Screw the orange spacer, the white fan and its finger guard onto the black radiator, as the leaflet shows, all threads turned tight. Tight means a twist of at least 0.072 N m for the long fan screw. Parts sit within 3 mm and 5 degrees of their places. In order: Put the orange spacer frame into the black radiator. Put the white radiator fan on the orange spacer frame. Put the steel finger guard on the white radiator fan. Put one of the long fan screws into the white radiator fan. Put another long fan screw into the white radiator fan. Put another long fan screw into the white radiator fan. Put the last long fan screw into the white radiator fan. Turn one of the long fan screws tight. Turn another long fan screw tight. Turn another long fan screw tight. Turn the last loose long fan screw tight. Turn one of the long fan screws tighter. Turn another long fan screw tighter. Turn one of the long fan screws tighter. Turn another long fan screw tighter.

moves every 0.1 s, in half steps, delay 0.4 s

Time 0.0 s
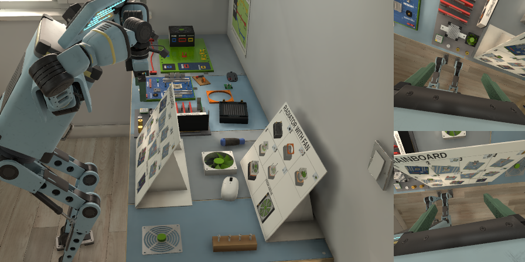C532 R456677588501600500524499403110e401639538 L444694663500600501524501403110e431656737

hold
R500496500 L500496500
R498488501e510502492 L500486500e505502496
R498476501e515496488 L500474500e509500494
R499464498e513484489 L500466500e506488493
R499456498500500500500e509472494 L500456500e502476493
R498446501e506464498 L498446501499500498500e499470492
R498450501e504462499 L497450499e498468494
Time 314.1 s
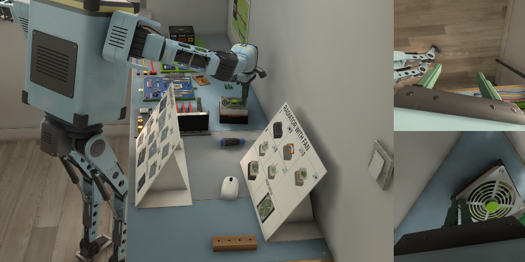C532 R561740709501600500453501412008e529673639 L344696766498600500520500598082e274650738

hold
hold
R500500500500498500500
R500500500500470500500
R500500500500428500500
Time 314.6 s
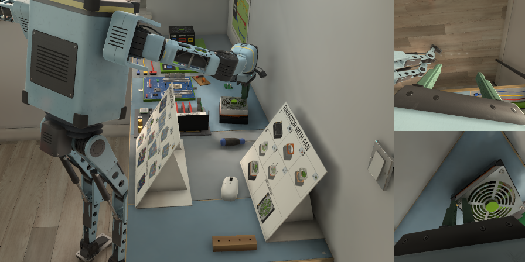C532 R561740709501600500453501412014e529673639 L344696766498600500520500598082e274650738

R500500500500406500500
R500500500500400500500
R500500500500400500500
R500500500500400500500
R500500500500400500500
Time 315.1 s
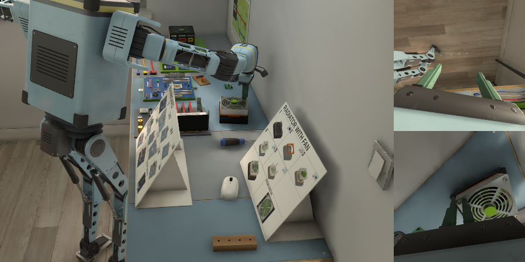C532 R561740709501600500477501403014e529673639 L344696766498600500520500598082e274650738

R500500500500400500500
R500500500500430500500
R500500500500470500500
hold
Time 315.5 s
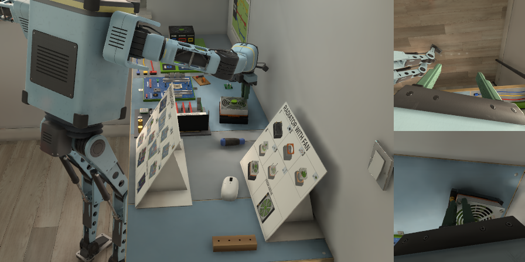C532 R561740709501600500550500414014e529672639 L344696766498600500520500598082e274650738

hold
R500504500
R500508500
R500510500
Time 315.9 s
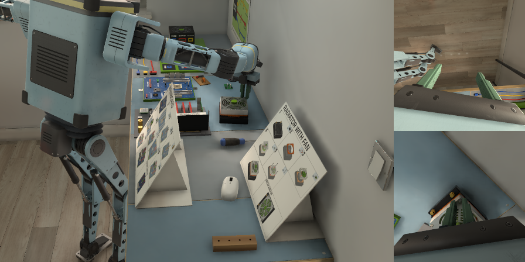C532 R561740709501600500586499449014e530671639 L344696766498600500520500598082e274650738

R500514500
hold
hold
R500514500500538500486
R500514500500576500500
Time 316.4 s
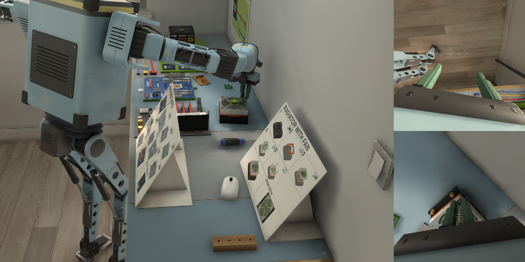C532 R561741709501600501586499449014e529671639 L344696766498600500520500598082e274650738

R498514499499588502500
R498514499499590502500
R498514499500592500500
R496514499500586500500
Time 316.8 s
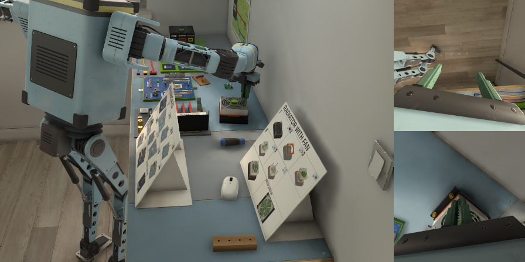C532 R561741709501600501575499434009e529671639 L344696766498600500520500598082e274650738

R497514501500554500500
hold
hold
hold
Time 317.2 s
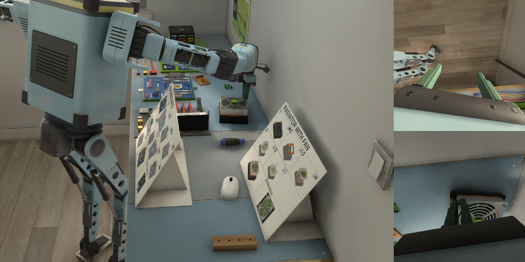C532 R561740709501600500518500402008e529672639 L344696766498600500520500598082e274650738

R502502501
hold
hold
hold
R500500500500500500500
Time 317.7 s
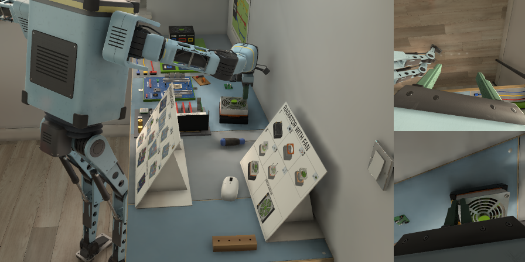C532 R561741709501600500503500400008e529673639 L344696766498600500520500598082e274650738

hold
hold
hold
R500500500500500500510
R500500500500500500506
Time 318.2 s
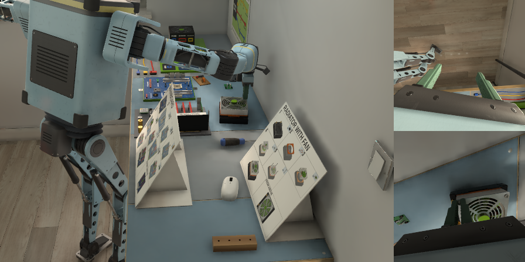C532 R561741709501600500503500400008e529672639 L344696766498600500520500598082e274650738

hold
hold
hold
hold
R500508500500540500486
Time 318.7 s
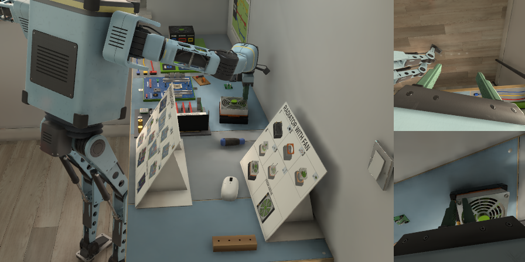C532 R561740709501600500503500400014e529672639 L344696766498600500520500598082e274650738

R497514501500580500500
R496514501500594500500
R496514501500594500500
R497514501499594502500
R497514501499588502500
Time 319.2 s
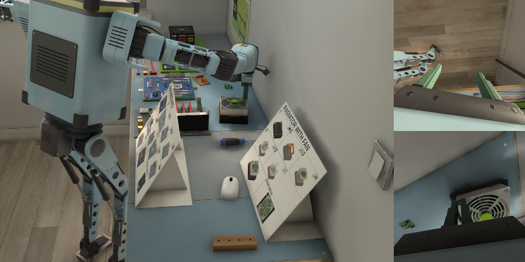C532 R561740709501600500483501402008e529673639 L344696766498600500520500598082e274650738

R497514501500556500500
R498514499500520500500
hold
hold
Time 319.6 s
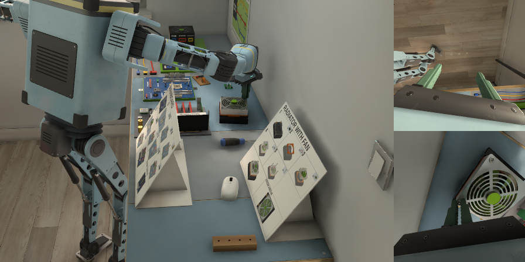C532 R561740709501600500423501436008e529674639 L344696766498600500520500598082e274650738

R502502501
hold
hold
hold
R500500500
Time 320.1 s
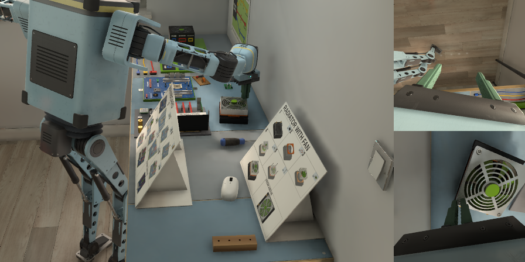C532 R561740709501600500414501449008e528674639 L344696766498600500520500598082e274650738

hold
hold
hold
R500500500500500500510
R500500500500500500506
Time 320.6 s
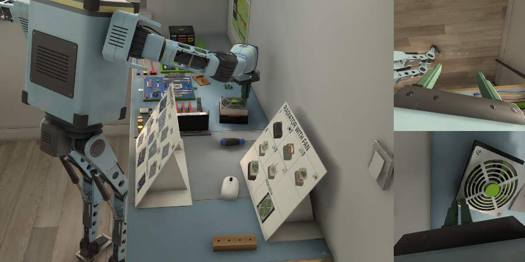C532 R561740709501600500414501449008e529674639 L344696766498600500520500598082e274650738

hold
hold
hold
hold
R500508500500538500486
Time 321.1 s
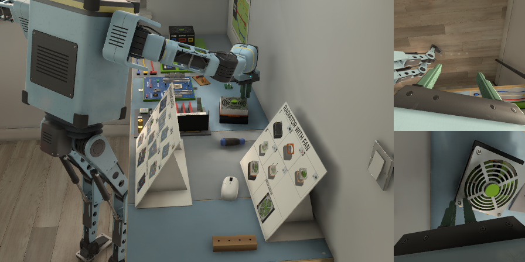C532 R561740709501600500414501449014e529674639 L344696766498600500520500598082e274650738

R498514499500574500500
R500514500500586500500
R498514499500588500500
R497514501500590500500
R499514502500584500500
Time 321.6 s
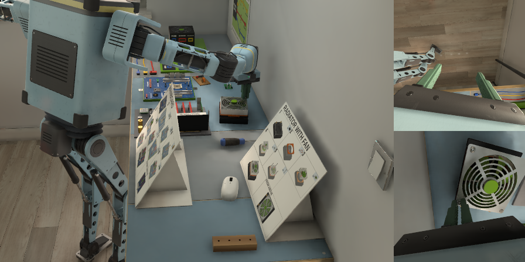C532 R561740709501600500406501467008e528674639 L344696766499600500520500598082e274650738

R499514502500552500500
R500514500500520500500
hold
hold
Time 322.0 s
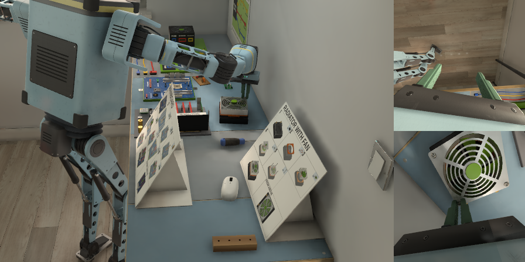C532 R561740709501600500405501531008e528676639 L344696766498600500520500598082e274650738

R502502501
hold
hold
hold
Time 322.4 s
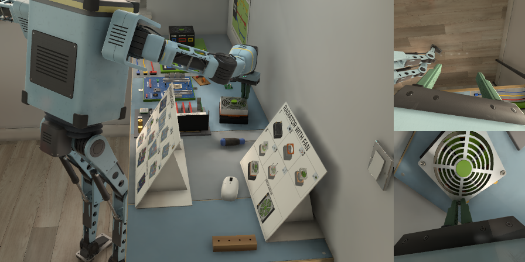C532 R561740709501600500411501545008e528676639 L344696766498600500520500598082e274650738

R500500500
hold
hold
hold
R500500500500500500518
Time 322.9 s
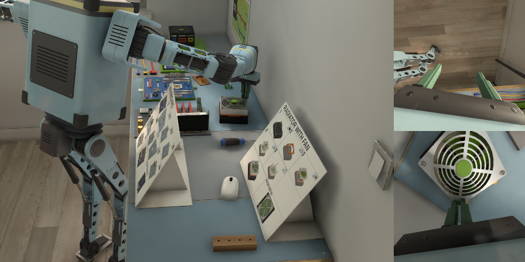C532 R561740709501600500411501545008e528676639 L344696766498600500520500598082e274650738

hold
hold
hold
hold
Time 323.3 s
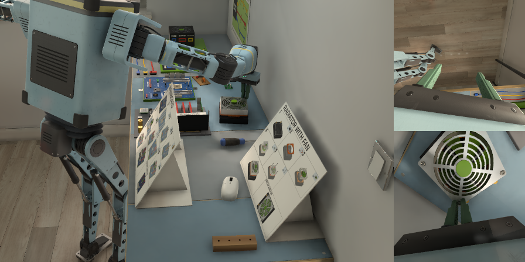C532 R561740709501600500411501545009e528676639 L344696766498600500520500598082e274650738

R500502500500470500500
R497504501500426500500
R487500500500400500500
R475494500500392500500
R461492501500390500500
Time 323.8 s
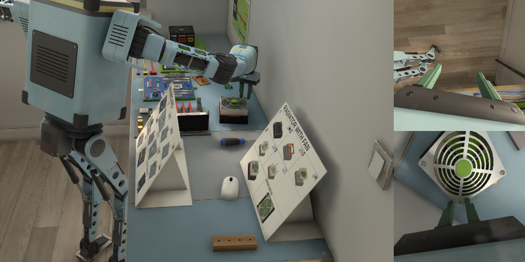C532 R561740709501600500410501543026e528676639 L344696766498600500520500598082e274650738

R451492502499390502500
R444496502497392501500
R446496502500392500500
R449496501500390500500
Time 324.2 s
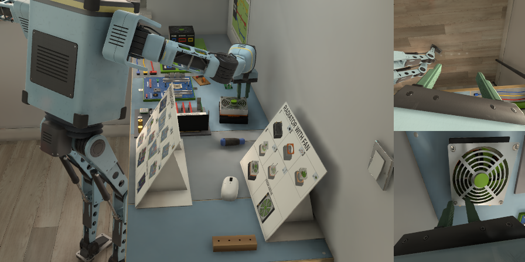C532 R558740709502600501405502470027e529675637 L345696766498600500520500598082e274650738

R449496501499390502500
R451498502499392502500
R457504502499392502500
R470508500500392500500
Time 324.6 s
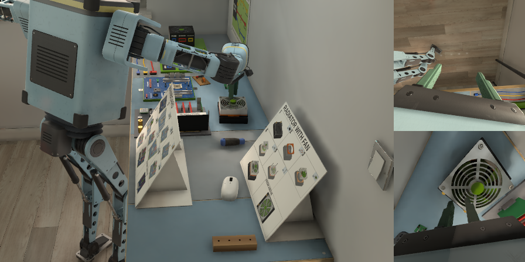C532 R546739709502600500458501409026e529674634 L344696766498600500520500598082e274650738

R487512502500392500500
R497508501500420500500
R500504500499464502500
hold
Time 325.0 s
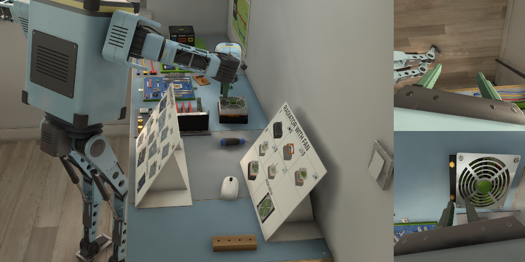C532 R536739710501600500539500408026e530673633 L344696766498600500520500598082e274650738

hold
hold
R494500500
R490500499
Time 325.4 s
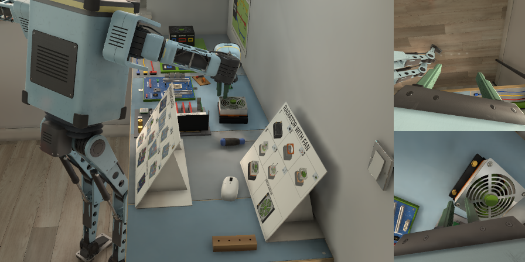C532 R535740710501600500576499435026e530672633 L344696766498600500520500598082e274650738

hold
R498502499
hold
hold
R498500499502500501474
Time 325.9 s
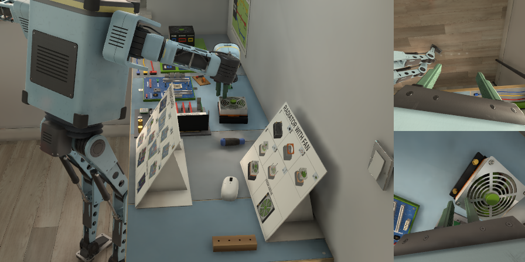C532 R534740710501600500576499435026e530672633 L344696766498600500520500598082e274650738

R496500499502508501500
R496500499500548500500
R498500499498588499500
R500500500500496500500
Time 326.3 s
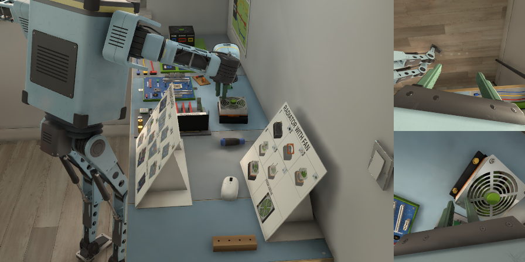C532 R534741710501600500576499435026e530673633 L344696766498600500520500598082e274650738

hold
hold
hold
hold
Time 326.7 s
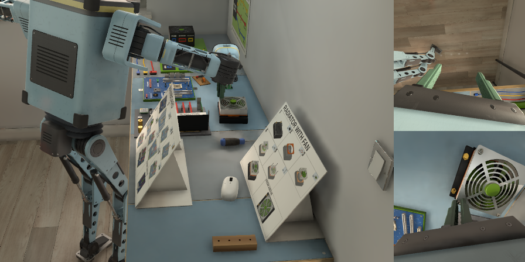C532 R533741709501600500558500418008e530673632 L344696766498600500520500598082e274650738

R500504500500500500510
R500508500500500500507
R500512500
R500514500
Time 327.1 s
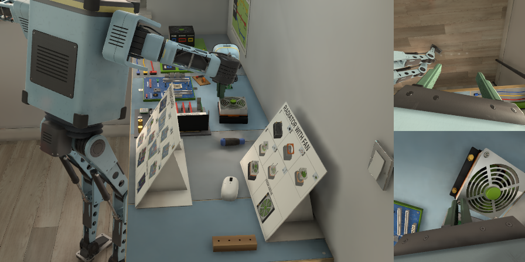C532 R533741709501600501566500425007e530673632 L344696766498600500520500598082e274650738

R500516500
hold
hold
hold
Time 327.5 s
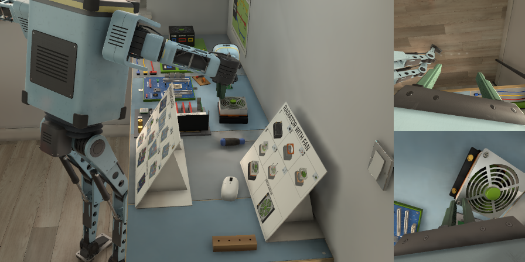C532 R533741709501600501566500425015e530673632 L344696766499600500520500598082e274650738

hold
R500516500499546502485
R500516500499592502500
R496516499499610502500
R497516497499612502500
R496516499499612502500
R496516499499604502500
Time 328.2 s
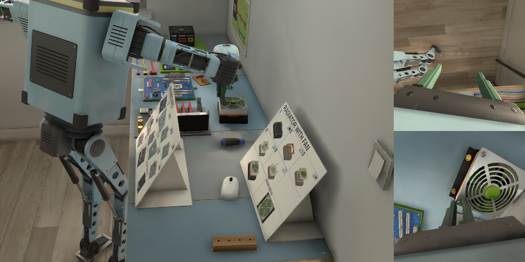C532 R533741709501600501555500417011e530674632 L344696766498600500520500598082e274650738

R496516499499566502500
R496516501499526502500
hold
hold
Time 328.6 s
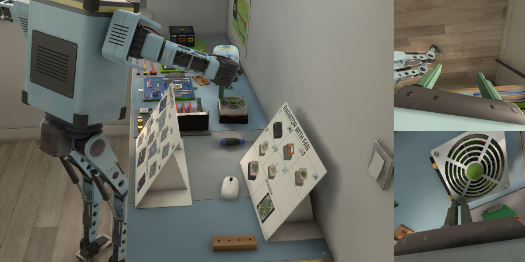C532 R534741710501600501477501403008e529676632 L344696766498600500520500598082e274650738

R502502501500500500500
hold
hold
hold
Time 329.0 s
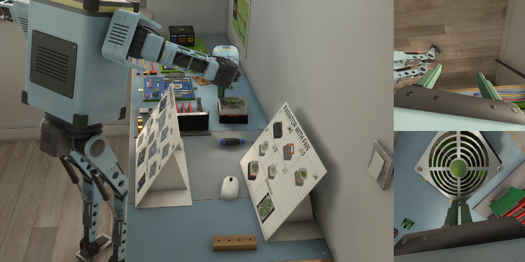C532 R534741709501600500449501414008e528677632 L344696766498600500520500598082e274650738

R500500500
hold
hold
hold
hold
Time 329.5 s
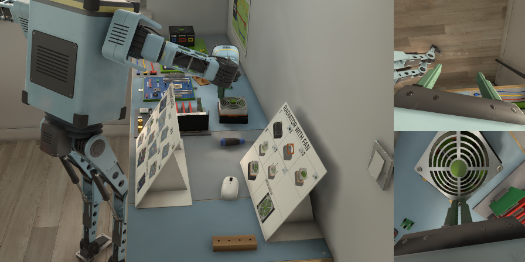C532 R534741709501600500449501414008e528677632 L344696766498600500520500598082e274650738

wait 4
R500500500500500500510
R500500500500500500506
hold
hold
hold
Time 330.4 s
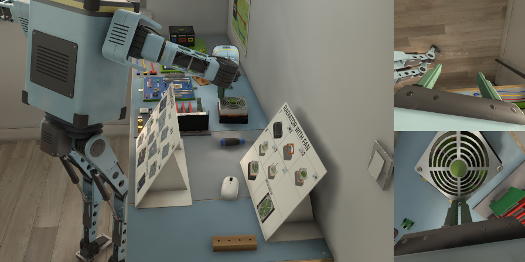C532 R534741709501600500449501414008e528677632 L344696766498600500520500598082e274650738

hold
R498508499499546502486
R496514501499592502500
R496516501500610500500
R498516499500612500500
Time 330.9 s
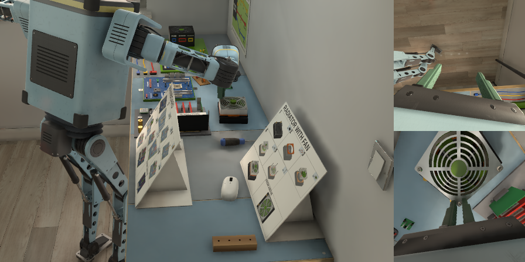C532 R534741709501600500449501414014e529677632 L344696766498600500520500598082e274650738

R498516499499612502500
R498516499499604502500
R498516499499566502500
R499516497499524502500
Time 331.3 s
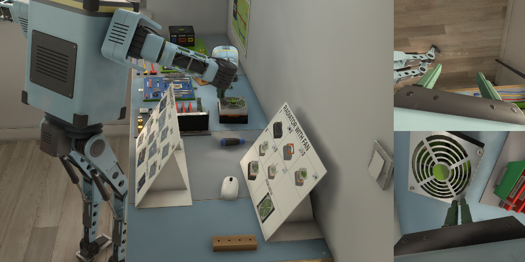C532 R533741710501600501412502453008e528678632 L344696766499600500520500598082e274650738

hold
hold
R502502501500500500500
hold
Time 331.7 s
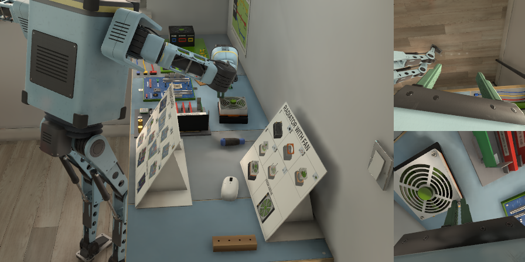C532 R533741710501600501402501519008e527681632 L344696766498600500520500598082e274650738

hold
hold
R500500500
hold
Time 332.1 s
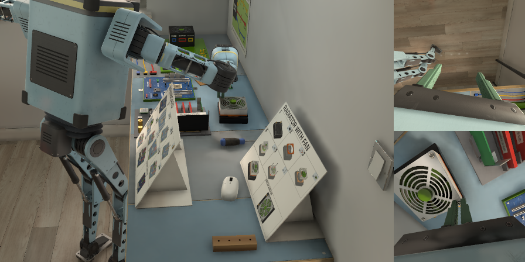C532 R533741710501600501402501521008e527681632 L344696766498600500520500598082e274650738

hold
hold
R500500500500500500510
R500500500500500500506
hold
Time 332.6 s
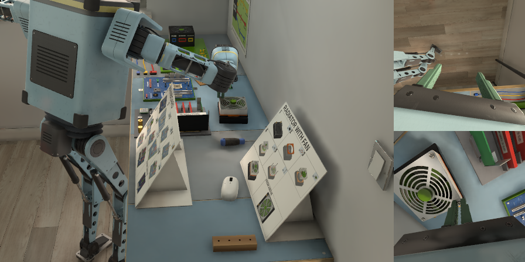C532 R533741710501600501402501521008e527681631 L345696766498600500520500598082e274650738

hold
hold
hold
R499508497499548502486
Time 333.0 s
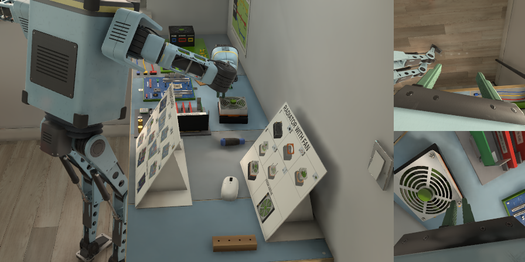C532 R533741710501600501402501521014e527681631 L344696766498600500520500598082e274650738

R499516497499594502500
R499516497497610501500
R498516495497610501500
R498516495497612501500
R497516497497604501500
R495516496499566502500
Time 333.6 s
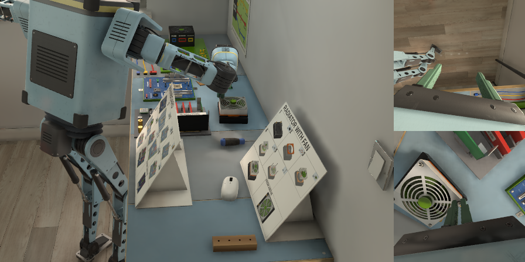C532 R533741710501600501415500553008e526682631 L344696766499600500520500598082e274650738

hold
R495516496499504502500
hold
R500500500500500500500
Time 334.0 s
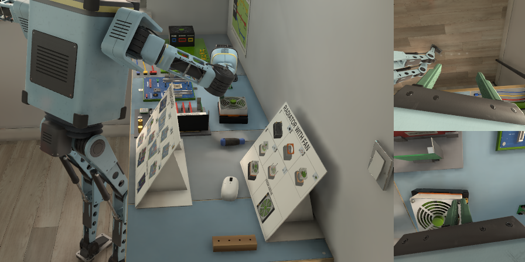C532 R534741710501600501472500596008e525685632 L344696766498600500520500598082e274650738

hold
hold
hold
R500500500500500500518
